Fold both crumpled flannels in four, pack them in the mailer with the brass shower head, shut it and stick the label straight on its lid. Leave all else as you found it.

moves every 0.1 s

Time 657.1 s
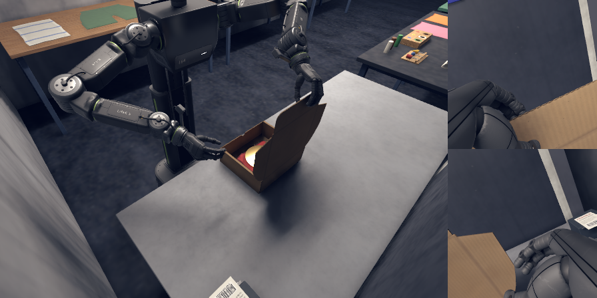C546 R498640389589536528531500405026t513521604i520559605m505560604r492534555l482532550e382609416 L564611410488586451436531570025t513479604i518442605m503441605r490441602l477439592e567571523

Ri500501500
hold
Li500501500
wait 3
R500499503
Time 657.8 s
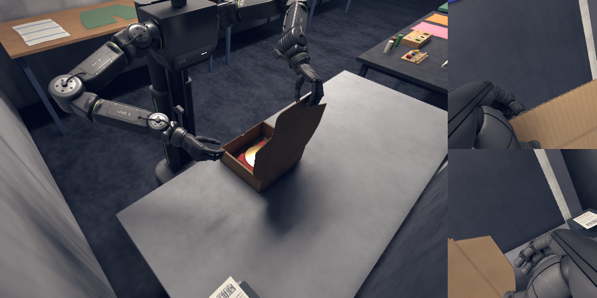C546 R498640388590534528530500405030t513518605i520561605m505561606r492534555l482532550e381609416 L564611411488586451436531570025t513479604i518442605m503441605r490441602l477439592e567570523

hold
hold
R500499502
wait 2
Lt500496500i500505500m500505500r500505500l500505500
hold
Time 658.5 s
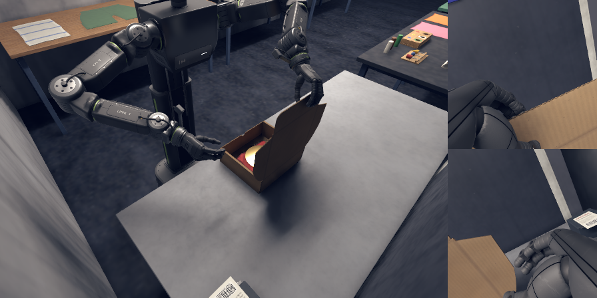C546 R498640388590534528530500405030t513518605i520561605m505561606r492534555l482532550e381609416 L564611411488586451436531570023t513479604i518443605m503442605r490442602l477440592e567570523

Lt500496500i500505500m500505500r500505500l500505500
L500499502t500497500i500505500m500505500r500505500l500505500
Lt500497500i500505500m500505500r500505500l500505500
Lt500497500i500505500m500505500r500506500l501505500
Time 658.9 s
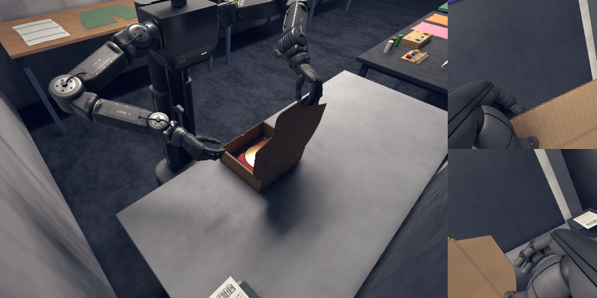C546 R498639388590534528530500405030t513518605i520561605m505561606r492534555l482532550e381609416 L564611411488586451436531570012t513474604i518450605m503449605r490449602l476447592e567570523

Lt500496500i500505500m500505500r500506500l501505500
Lt500496500i500505500m500505500r500506500l500505500
Lt500496500i500506500m500505500r500506500l500505500
Lt500496500m500504500l500505500
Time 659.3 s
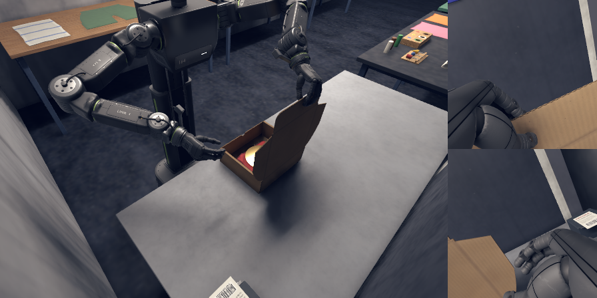C546 R498639388590534528530500405030t513518605i520561605m505561606r492534555l482532550e381609416 L564611411488586451436531570003t513470604i518454606m503455605r490455603l477452592e567570523

Li500502499m500503500
Lt500493498i499506498m500501499r500504499l500506500
Lt501485494i499509496m500502498
Lt502478490i499511495m500504497r500503500
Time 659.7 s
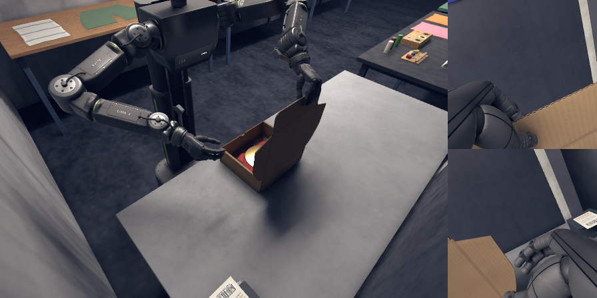C546 R498639388590534528530500405030t513518605i520561605m505561606r492534555l482532550e381609416 L564611411488586451436531570000t513470605i517457606m503458605r490459602l476458592e567570523

L501500502m500503498r500502499
Li499509496r501503499l501501499
L500500504497500498500t502480491
L497501507491500493500r501504498
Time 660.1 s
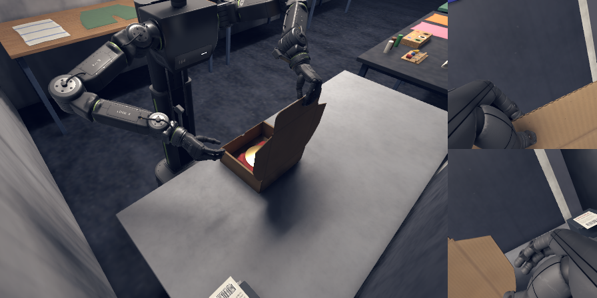C546 R498640388590534528530500405030t513518605i520561605m505561606r492534555l482532550e381609416 L564611411488586451436531571000t513468604i516458605m503458604r490460603l476459592e567570523

L494502509486499488500
L492503511483499485500
L492504511482500484500
L492505510481500484500e510534509
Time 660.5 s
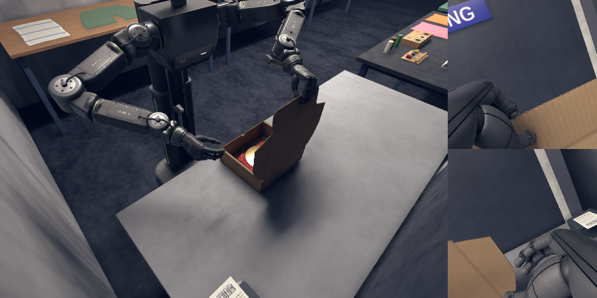C546 R498639389590534528530500405030t513518605i520561605m505561606r492534555l482532550e381609416 L562611413500579438442551564000t514468604i516457605m503458604r490460602l476459592e571578527

L492506510481500484500e508535507
L492508510481500485500e506537505
L492509510481500485500t500482493i501512495r501502499l500501500e504536503
L492511510481499484500
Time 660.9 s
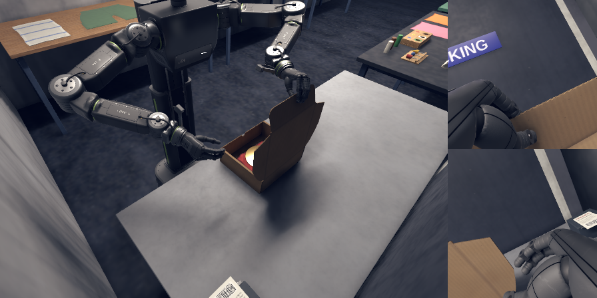C546 R498639389590534528530500405030t513518605i520561605m505561606r492534555l482532550e382609416 L560612416512564424453571553000t514468604i516457606m503458604r490461602l476459592e573588530

L493513509480499484500
L492515509480500484500i499511496
L492516509481500484500
L492517509481500484500e496534497
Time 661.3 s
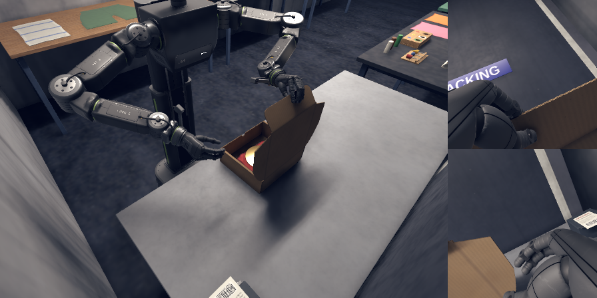C546 R498639389590534528530500405030t513518605i520561605m505561606r492534555l482532550e382609416 L558615418522544413468588536000t514468604i519456606m503458604r490459603l476459592e573599530

L493518508481500484500e494531494
L494520507481500484500e493529492
L495521505481500485500t499483493i497511495m501504498r500505497l501503499e491532491
L496521504482500485500e489536492
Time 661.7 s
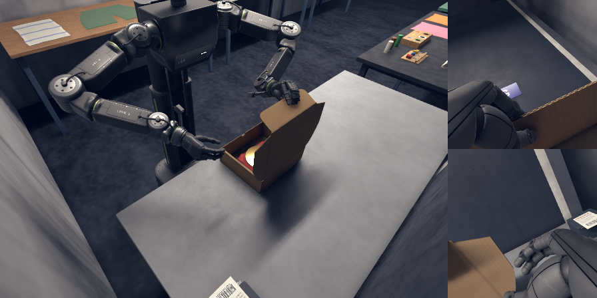C546 R498639389590534528530500405030t513518605i520561605m505561606r492534555l482532550e382610416 L556619420529521406485597517000t514467604i519457606m503457604r490458603l476458593e572608529

L497522503483500486500e487538493
L498524504485500487500e486538494
L498521503488500490500e487532496
L499516503
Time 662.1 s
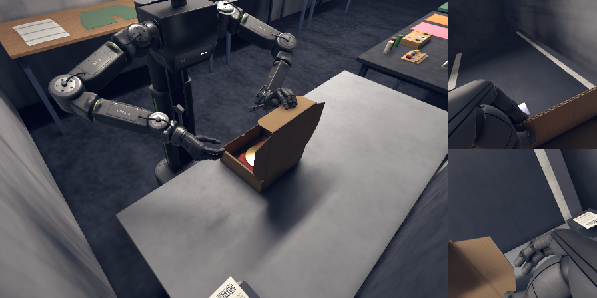C546 R498640388590534528530500405030t513518605i520561605m505561606r492534555l482532550e382609416 L555625421530500405501600500000t512469604i517458605m504457604r488457603l475458593e568619527

Li500508496r502507497l503503498
hold
hold
hold
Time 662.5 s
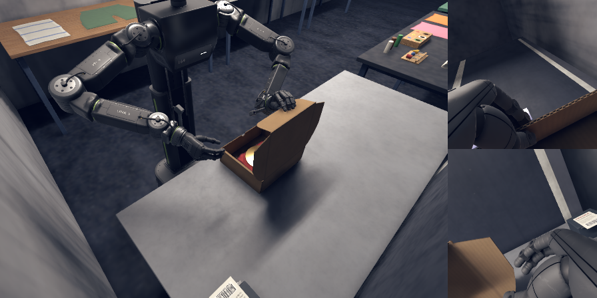C546 R498639389590534528530500405030t513518605i520561605m505561606r492534555l482532550e382609416 L555626421530496405504600497000t512469604i518458605m504457604r488457603l476458592e567622527

L501504501t501486494i499505498m500503498r502506497l501502499
L500506501t500495499i500502500m500501500r501502499l500501500e497508501
L500508501501501502500t500501500i500499500m500499500r500499500l500499500e496511503
L500509501e496513504
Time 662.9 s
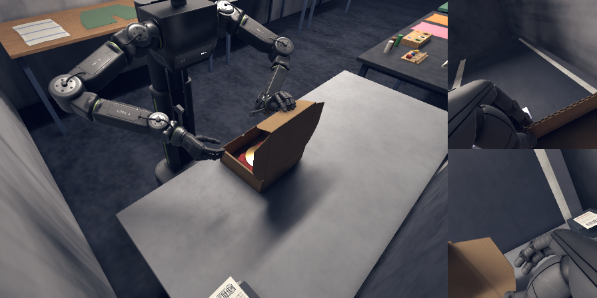C546 R498639389590534528530500405030t513518605i520561605m505561606r492534555l482532550e382609416 L555627421530497405503600498002t512471605i518457605m504455605r489455604l476456593e566623527

L500509501t500501499i500499499m500499499r500500499l500499500e496512503
L501508500t500499500i500501500m500501500r500502499l501501499e496511502
L501508500t500502500i500498500m500499500r500500499l500500499e495511502
L501507500t500504500i500494499m500497499r500497499l501496499e495510502
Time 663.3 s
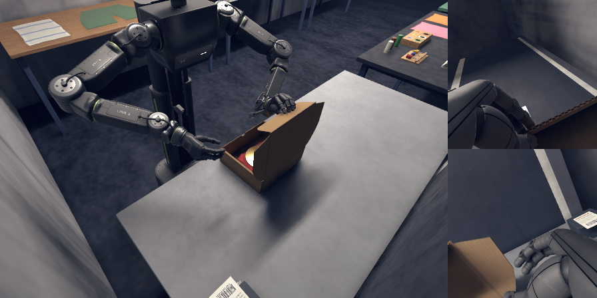C546 R498639389590534528530500405030t513518605i520561605m505561606r492534555l482532550e382609416 L555629421530497405503600498005t512472604i518456605m504453605r488452604l475454592e565626529

L501508500t501509500i500488499m500490499r501491498l501487499
L501507500t501502500i500494500m500496499r501495498l502493499
L501507500t501505500i499493500m500493499r502493498l503489498
L501506500500500501500i499495500m500495499r502496498l502491498
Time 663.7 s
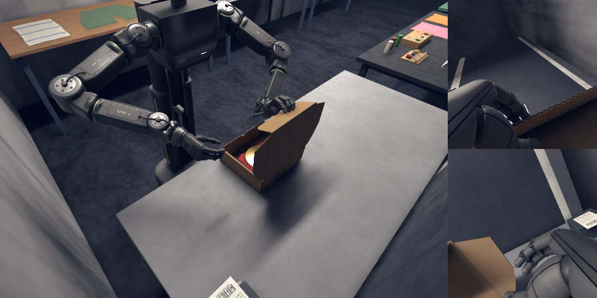C546 R498639388590534528530500405030t513518605i520561605m505561606r492534555l482532550e382609416 L555631421530498405502600498023t513478604i518444605m504441605r489440602l478441591e564628529

L501506500t500503500i499494500m500495499r502496498l501493499
L501505500501500501500t500503500i499495500m500496499r501498499l499498501e497506501
L500499501502500502500t500505500i500493500m500494500r501496499l498497502
L499492503503500503500i500495500m500496500l499499501
